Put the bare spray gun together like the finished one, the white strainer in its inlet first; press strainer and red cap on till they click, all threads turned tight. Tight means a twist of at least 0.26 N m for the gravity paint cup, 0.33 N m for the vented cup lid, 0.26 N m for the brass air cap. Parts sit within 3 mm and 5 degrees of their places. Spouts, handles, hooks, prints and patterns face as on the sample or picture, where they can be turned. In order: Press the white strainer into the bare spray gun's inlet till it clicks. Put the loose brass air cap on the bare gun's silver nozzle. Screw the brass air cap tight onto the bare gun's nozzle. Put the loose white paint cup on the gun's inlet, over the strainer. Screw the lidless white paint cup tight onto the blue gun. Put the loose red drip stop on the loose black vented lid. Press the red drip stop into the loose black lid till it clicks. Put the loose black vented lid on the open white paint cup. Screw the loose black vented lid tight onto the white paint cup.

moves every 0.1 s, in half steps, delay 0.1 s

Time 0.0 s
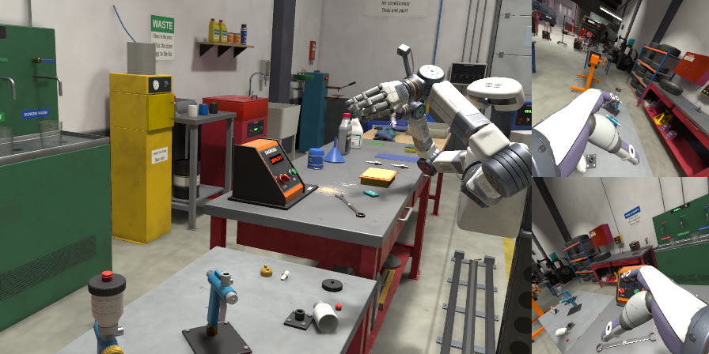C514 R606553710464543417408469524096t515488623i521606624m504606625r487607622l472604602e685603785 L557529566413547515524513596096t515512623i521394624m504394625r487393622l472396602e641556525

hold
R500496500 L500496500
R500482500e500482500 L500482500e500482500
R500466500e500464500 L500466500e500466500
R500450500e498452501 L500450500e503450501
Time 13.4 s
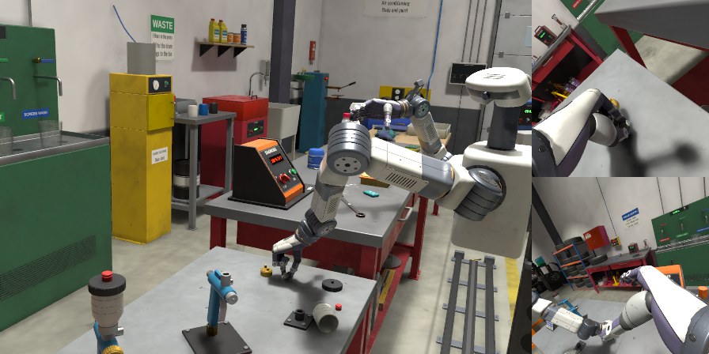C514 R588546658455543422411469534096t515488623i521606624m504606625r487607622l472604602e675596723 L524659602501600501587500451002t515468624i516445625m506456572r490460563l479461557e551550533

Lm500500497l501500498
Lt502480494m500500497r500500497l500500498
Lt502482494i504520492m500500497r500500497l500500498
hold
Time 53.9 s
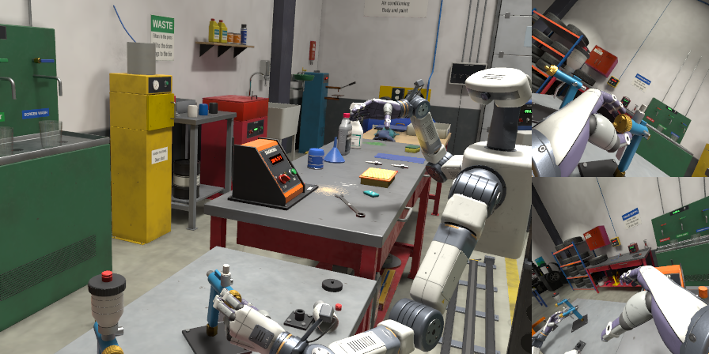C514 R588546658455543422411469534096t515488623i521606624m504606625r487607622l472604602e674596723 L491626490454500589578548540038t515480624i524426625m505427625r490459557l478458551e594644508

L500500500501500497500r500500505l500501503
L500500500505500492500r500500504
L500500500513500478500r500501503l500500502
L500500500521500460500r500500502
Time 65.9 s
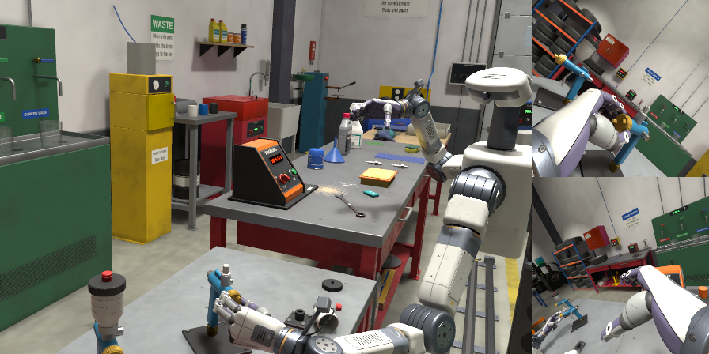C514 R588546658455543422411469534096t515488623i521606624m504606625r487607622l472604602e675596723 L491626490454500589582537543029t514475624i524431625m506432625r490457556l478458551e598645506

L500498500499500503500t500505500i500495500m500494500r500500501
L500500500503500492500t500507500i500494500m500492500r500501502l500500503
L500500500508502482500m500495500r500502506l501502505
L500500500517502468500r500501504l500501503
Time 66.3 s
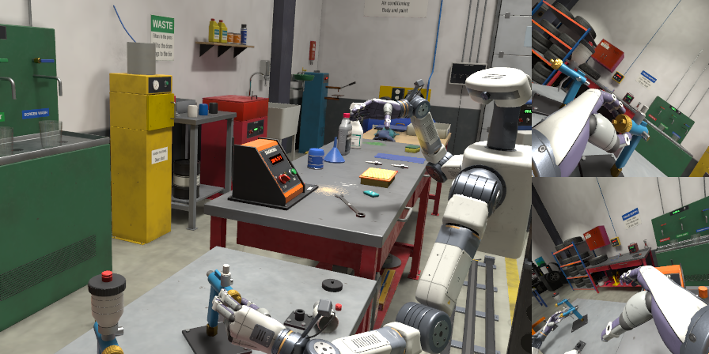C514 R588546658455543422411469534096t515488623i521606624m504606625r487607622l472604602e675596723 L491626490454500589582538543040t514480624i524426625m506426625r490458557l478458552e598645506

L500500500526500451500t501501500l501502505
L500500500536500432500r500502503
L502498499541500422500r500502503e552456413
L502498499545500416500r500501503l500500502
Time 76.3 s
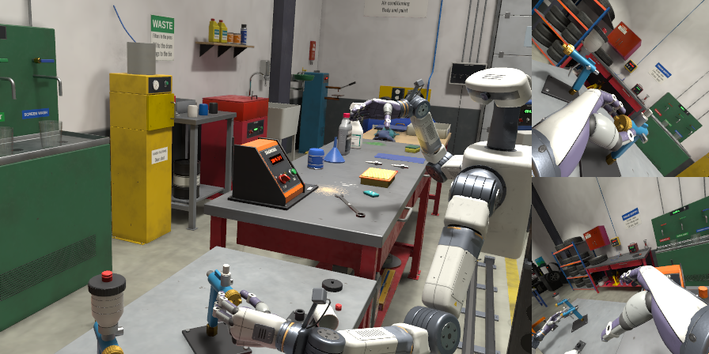C514 R588546658455543422411469534096t515488623i521606624m504606625r487607622l472604602e674596723 L491625490454500589587516546040t523481624i524424625m504428625r490458558l478459552e602645503

Lm502498500l500501503
Lt497499500l500500503
L502500499t498500500r500500502l500500502
L509500484r500500502
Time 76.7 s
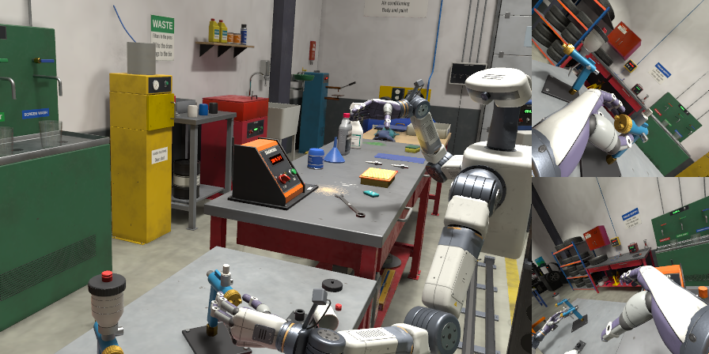C514 R588546658455543422411469534096t515488623i521606624m504606625r487607622l472604602e674596723 L491626490454500589588516545046t517484624i524423625m506422625r490460562l478460557e602645503

L521500464t499500500r500500502
L537504456490498497500r500500502l501500501
L551508461481496495500t500504500i500496500m501496500
L566514487473496491500t500511500i500488500m501489500
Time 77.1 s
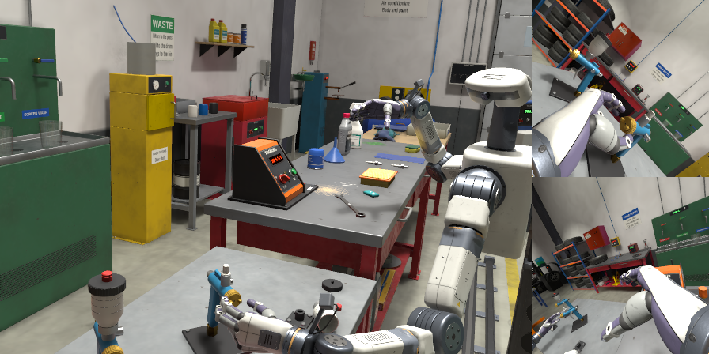C514 R587546658455543422411469534096t515488623i521606624m504606625r487607622l472604602e674596723 L496626483453504588587517546046t515484624i524423625m506423625r490460565l478460559e606644499

L575522516469496486500l500501501e592516488
L579524538466498485500i500493500m500493500e602516493
L580524551468500484500
L578522558471502481500
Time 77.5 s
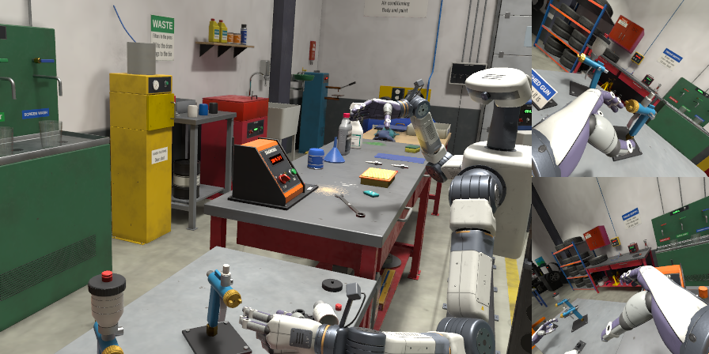C514 R588546658455543422411469534096t515488623i521606624m504606625r487607622l472604602e674596723 L512631487452528583588519544067t515494624i524412625m507412625r490460566l478461560e626648497

L580524563473506480500
L579522566478510481500
L579522566482512481500
L575520566486516482500
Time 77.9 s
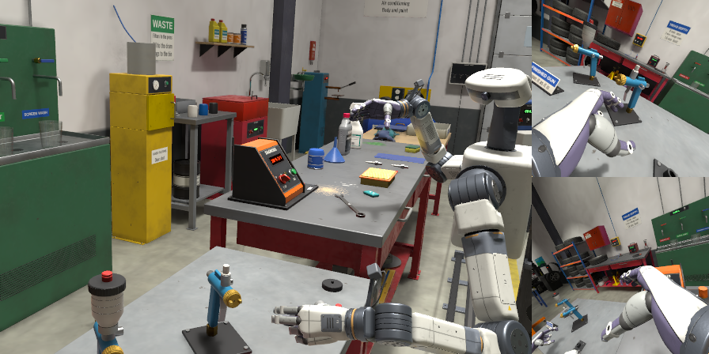C514 R588546658455543422411469534096t515488623i521606624m504606625r487607622l472604602e674596723 L529637500461548578592514537068t515494624i524412625m507412625r490460566l478461560e644647498

L573522568490520480500
L567524568495522482500
L559528565499522485500
L539530558501520491500
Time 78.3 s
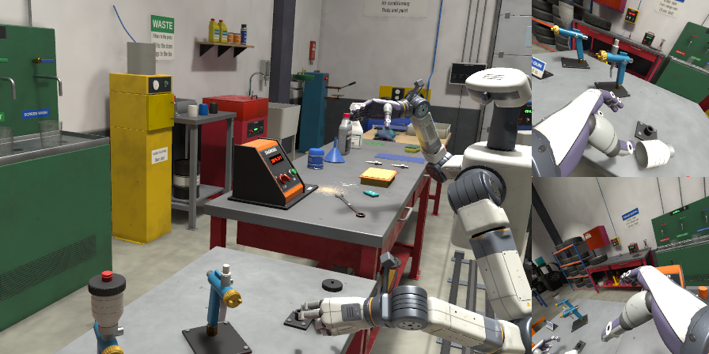C514 R588546658455543422411469534096t515488623i521606624m504606625r487607622l472604602e674596723 L543642512476557578596505526068t515495624i524412625m507412625r490460566l478461560e653645498

L520530546502514493500
L504522528502508495500
L498510511
hold
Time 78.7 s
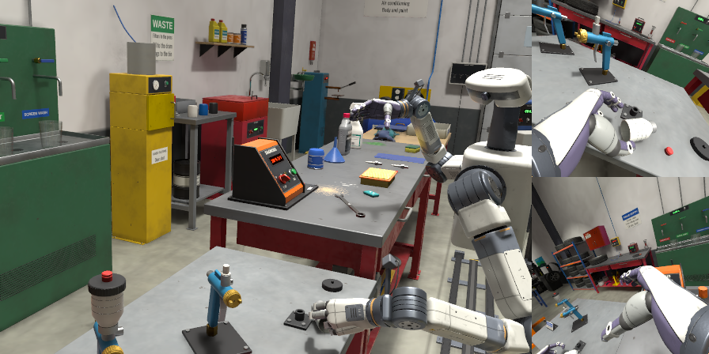C514 R588546658455543422411469534096t515488623i521606624m504606625r487607622l472604602e674596723 L548647522487557581599500516068t515495624i524412625m507412625r490460566l478461560e656645500

hold
hold
L498510511
L494520524500502500500
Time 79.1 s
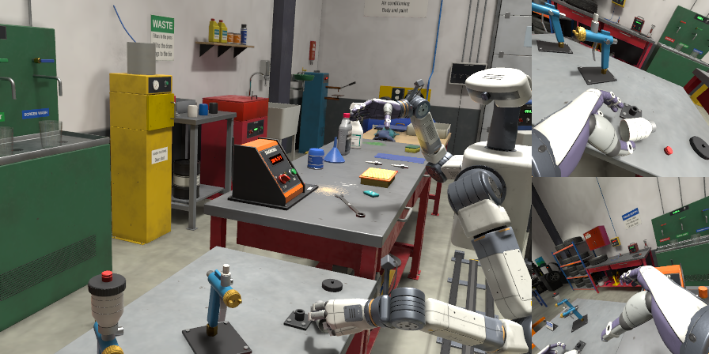C514 R588546658455543422411469534096t515488623i521606624m504606625r487607622l472604602e674596723 L548648522487557581599500516068t515495624i524412625m507412625r490460566l478461560e656645500

L493526533500504500500
L494526530
L496528527
L496526527
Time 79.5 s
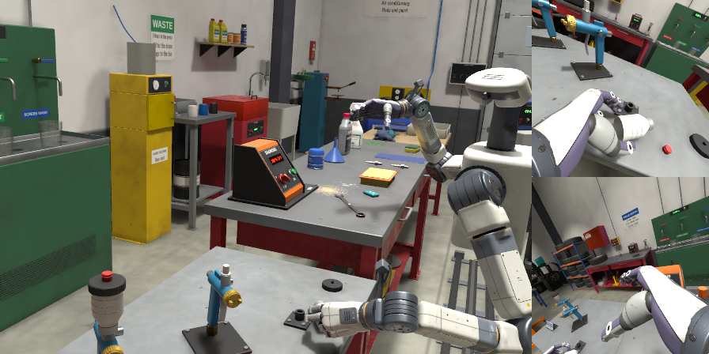C514 R588546658455543422411469534096t515488623i521606624m504606625r487607622l472604602e674596723 L547653528489557581599500514068t515495624i524412625m507412625r490460566l478461560e655647502

L497518520
L499512513e505494496
hold
hold
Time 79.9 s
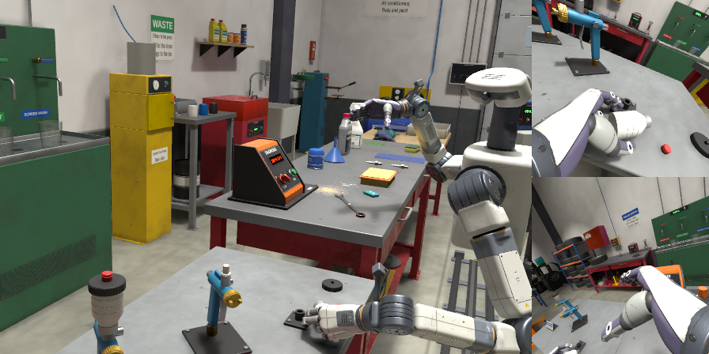C514 R588546658455543422411469534096t515488623i521606624m504606625r487607622l472604602e675596723 L547656532489557581599500514068t515495624i524412625m507412625r490460566l478461560e656647504

hold
Lt500486500i500512500m500512500
hold
Lt500487500i500512500m500512500
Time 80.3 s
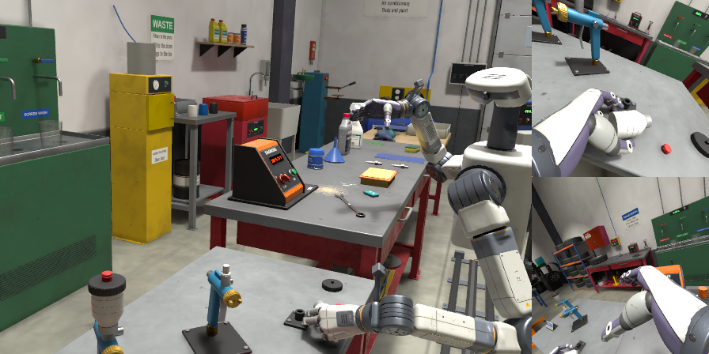C514 R588546658455543422411469534096t515488623i521606624m504606625r487607622l472604602e675596723 L547656532489557581599500514056t515488624i524418625m507418625r490460566l478461560e656647504

Lt500499500i500501500m500501500
Lt500491499i499503499m500503499r500500499l501499498
Lt501482497i499506499m500506498r500500497
Lt501479496i499509499m499509498l501500497
Lt502478496i499512499m499511498r500500497l501500497
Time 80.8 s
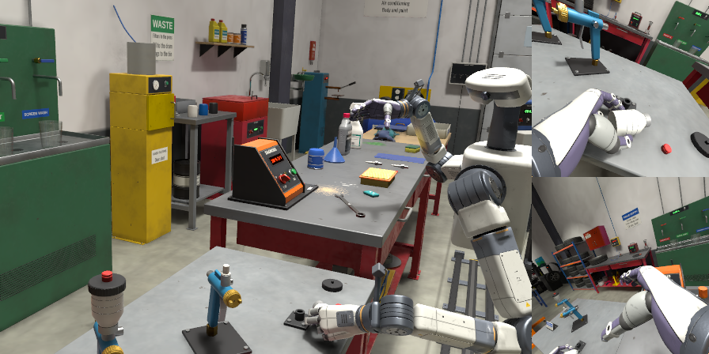C514 R588546658455543422411469534096t515488623i521606624m504606625r487607622l472604602e675596723 L547656532489557581599500514046t515482624i523422625m507422625r490460564l479460558e656647504

Li499513498m500512497r500500497
Lr500500497l500500498
Lr500500497l500500498
hold
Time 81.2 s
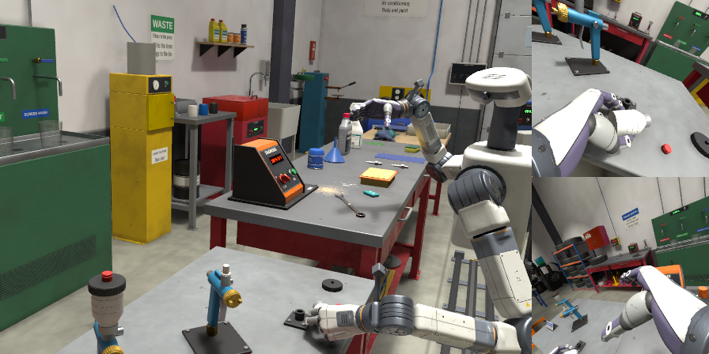C514 R588546658455543422411469534096t515488623i521606624m504606625r487607622l472604602e675596723 L547656532489557581599500514045t515483624i524423625m507423625r490460560l479461554e656647504

Li499511498r500499497l500499498
L500496500
L498476501496500500500
L495452498489500500500t502477495r500499499l500499498
L482430488480498497500
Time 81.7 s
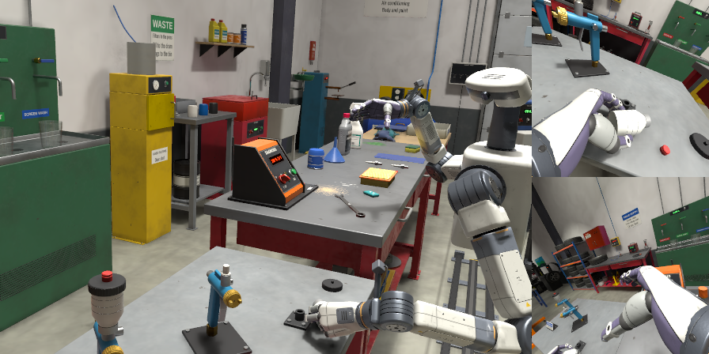C514 R588546658455543422411469534096t515488623i521606624m504606625r487607622l472604602e675596723 L546652531489560579599500514045t515483624i524423625m507423625r490459557l478459552e655646501

L471420479470496494500
L460418475464494495500r499499499
L458426475463494493500
L456430476463494493500
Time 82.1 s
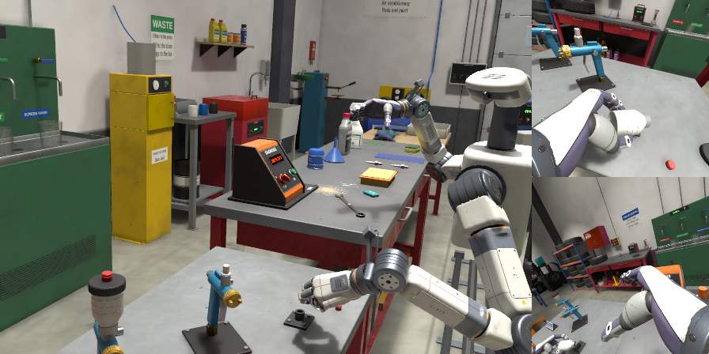C514 R588546658455543422411469534096t515488623i521606624m504606625r487607622l472604602e675596723 L540638527489575565599500517045t515483624i524423625m507423625r490458556l478459551e646640490

L456434476463494493500
L455438477463492493500
L455442477464492490500
L453446479464492490500
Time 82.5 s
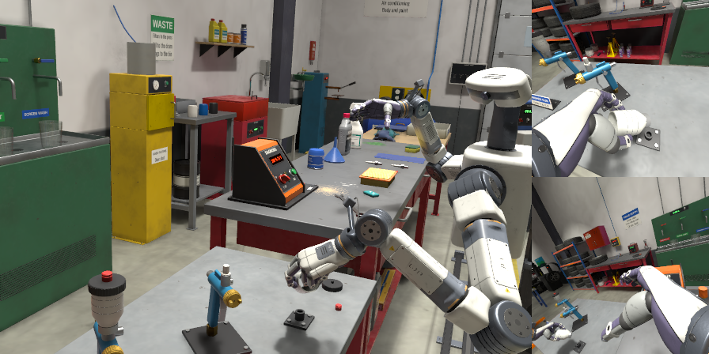C514 R588546658455543422411469534096t515488623i521606624m504606625r487607622l472604602e675596723 L530624520491592539597499523045t515483624i524423625m507423625r490458556l478459551e621624474

L452446480464492490500
L452448480464492490500
L452448480463492488500
L452452480463490488500
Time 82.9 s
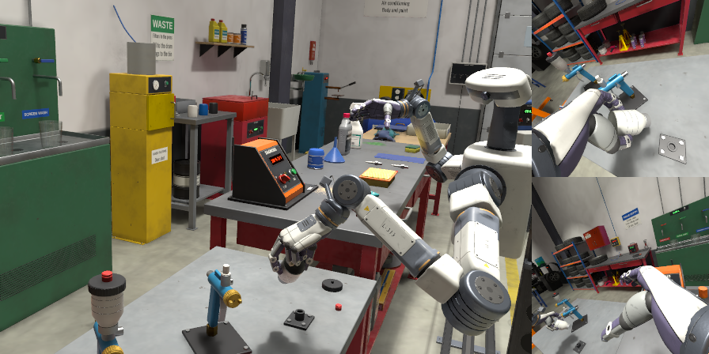C514 R588546658455543422411469534096t515488623i521606624m504606625r487607622l472604602e675596723 L521615516496598518596499528045t515483624i524423625m507423625r490458556l478459551e607610470

L450452481463490488500
L448452482463492488500
L445454480463492488500
L443454481463490488500
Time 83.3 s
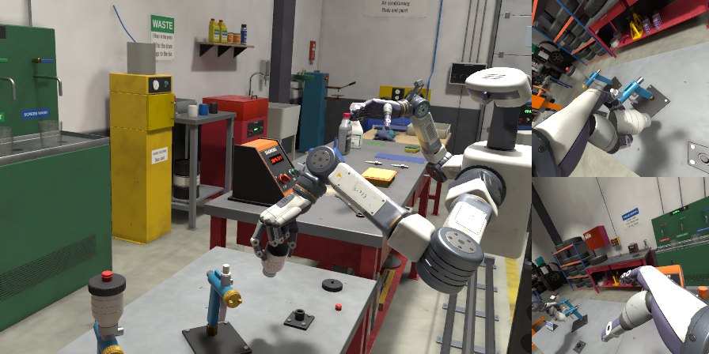C514 R588546658455543422411469534096t515488623i521606624m504606625r487607622l472604602e675596723 L510604510505599489594499535045t515483624i524423625m507423625r490458556l478459551e589583471

L442456482465490488500
L439456481465492486500
L436460480466492485500
L435464480467492487500
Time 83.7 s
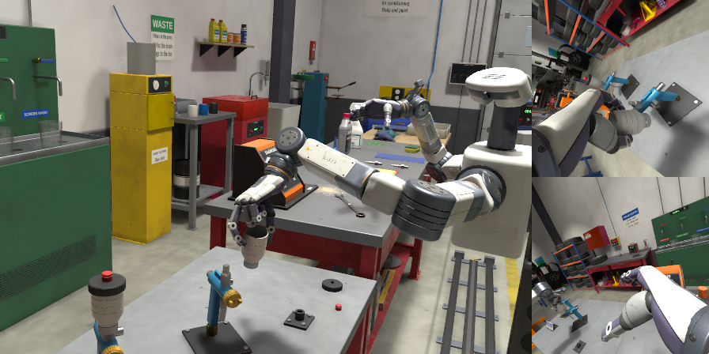C514 R588546658455543422411469534096t515488623i521606624m504606625r487607622l472604602e675596723 L499596506515593468591499540045t515483624i524423625m507423625r490458556l478459551e579567477

L433470481469492486500e444436573
L445486485474494489500
L460500490482496492500
L480506493490498497500
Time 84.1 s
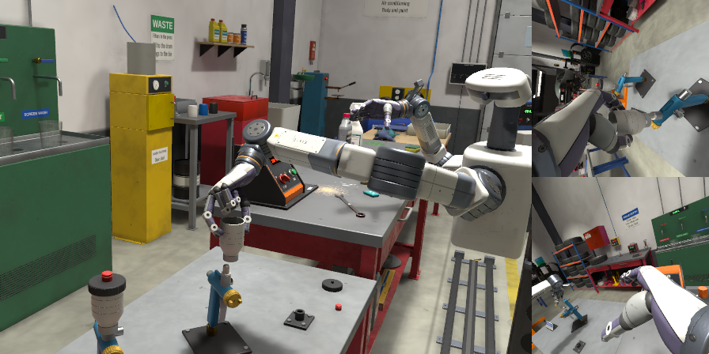C514 R588546658455543422411469534096t515488623i521606624m504606625r487607622l472604602e675596723 L487591502525583451589499545045t515483624i524423625m507423625r490458556l478459551e569554491

hold
L500502500
hold
hold
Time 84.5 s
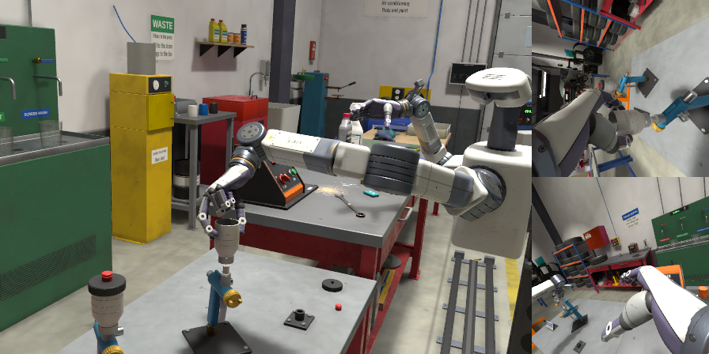C514 R588546658455543422411469534096t515488623i521606624m504606625r487607622l472604602e674596723 L486592501526582449589500546045t515483624i524423625m507423625r490458556l478459551e567553495

L500500500
hold
L502502499
L502506499503500501500
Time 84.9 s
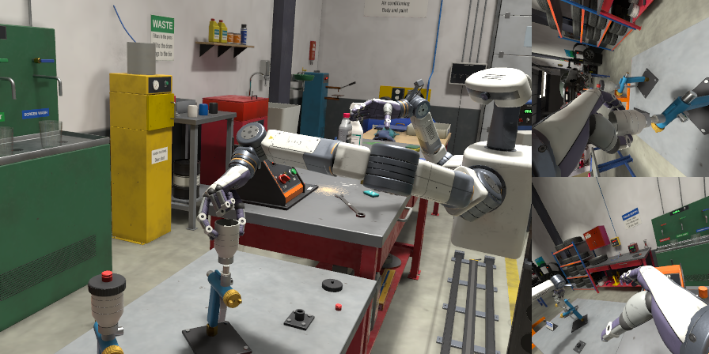C514 R588546658455543422411469534096t515488623i521606624m504606625r487607622l472604602e674596723 L486592501526582449589500546045t515483624i524423625m507423625r490458556l478459551e567553494

L502510499
L502512499503500501500
L502516499
L502522499
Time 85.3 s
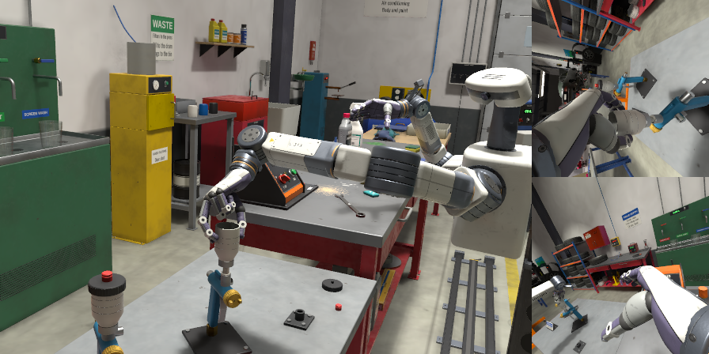C514 R588546658455543422411469534096t515488623i521606624m504606625r487607622l472604602e674596723 L486594501525583451589500546045t515483624i524423625m507423625r490458556l478459551e567553493

L500524500
L500526500
L500522500
L500514500
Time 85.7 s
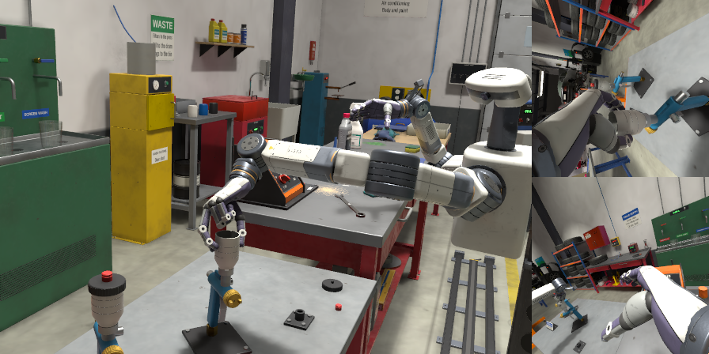C514 R588546658455543422411469534096t515488623i521606624m504606625r487607622l472604602e674596723 L486600501526583451589500546045t515483624i524423625m507423625r490458556l478459551e567555493

L500506500500506500500
L503502501500514500500
L503502501500526500500
L504502500500534500500
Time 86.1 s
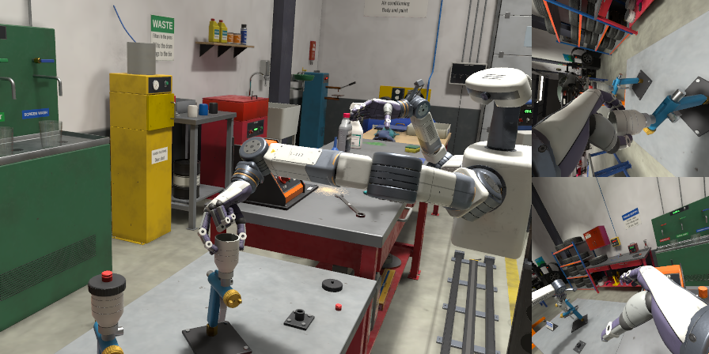C514 R588546658455543422411469534096t515488623i521606624m504606625r487607622l472604602e674596723 L486600501522583449592500540045t515482624i524423625m507423625r490458556l478459551e568556491

L504500500500538500500
L504500500500540500500
L504500500500542500500
L504498500500542500500
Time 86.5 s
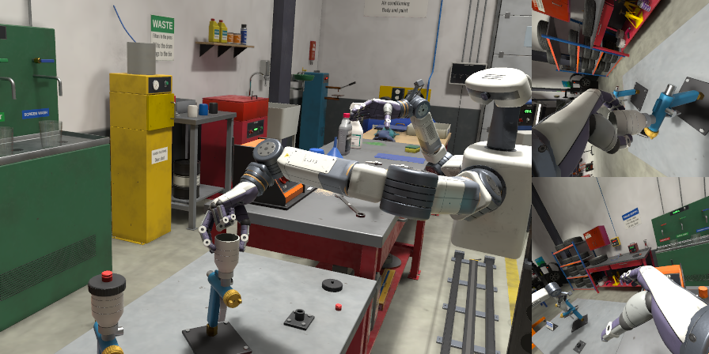C514 R588546658455543422411469534096t515488623i521606624m504606625r487607622l472604602e675596723 L486600501508583445599500514045t515482624i524423625m507423625r490458556l478459551e573561484

L504498499501532502500
hold
L500498500500504500500
hold
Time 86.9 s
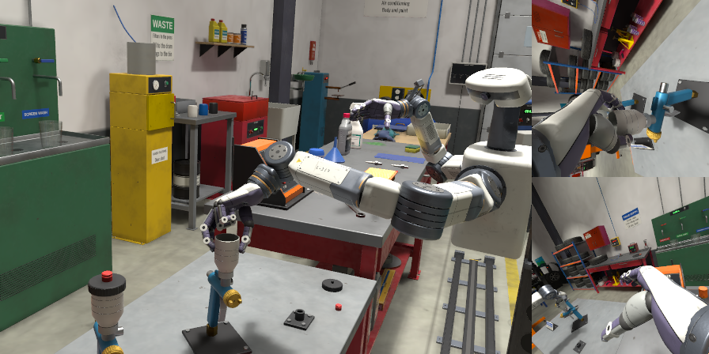C514 R588546658455543422411469534096t515488623i521606624m504606625r487607622l472604602e674596723 L486600501497583444600500496045t515482624i524423625m507423625r490458556l478459551e579567478

hold
Lt502483497i499509499m499508498r500499500
Lt500494500i500503500m500503500
Lt500501500i500499500m500499500r500501500
Lt500503500i500497500m500497500r500501500
Lt500505500i500495500m500495500
Lt500509500i500492500m500492500r500500503l500500503
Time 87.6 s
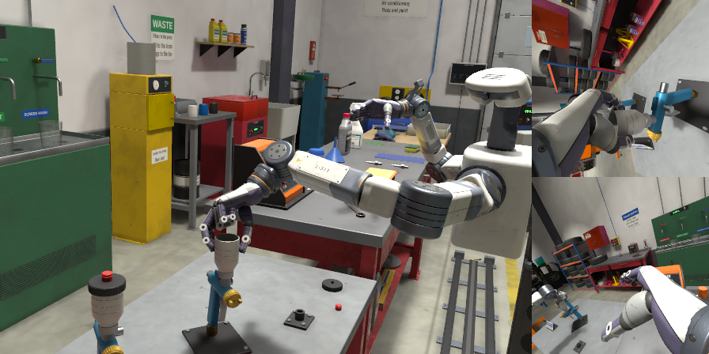C514 R588546658455543422411469534096t515488623i521606624m504606625r487607622l472604602e674596723 L486600501498583444600500496049t516485625i524421625m507421625r490458556l478459551e579567478

Lt499507500i500495500m500495500r500501504l500501503
Lt500504500r500501507l501502506
Ll500501504
Lt500499500r500500504l500500503
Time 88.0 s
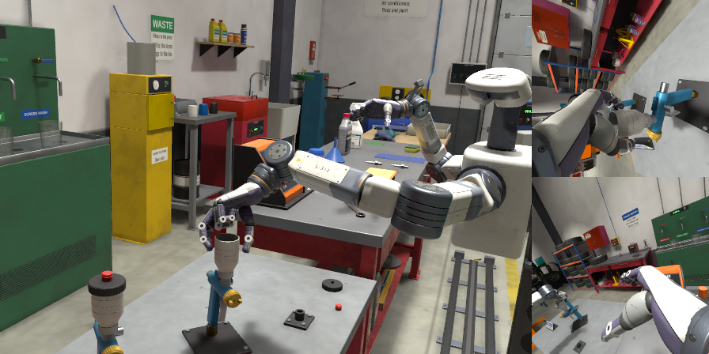C514 R588546658455543422411469534096t515488623i521606624m504606625r487607622l472604602e674596723 L486600501498583444600500496063t515492625i524414625m507414625r490460562l478460556e579567478

L500500500502500499500t499500500i500499500m500499500r500500502l500500502
L499496498513500499500r500500502
L500492496525500499500t500501500
L500490494532500500500l501500501
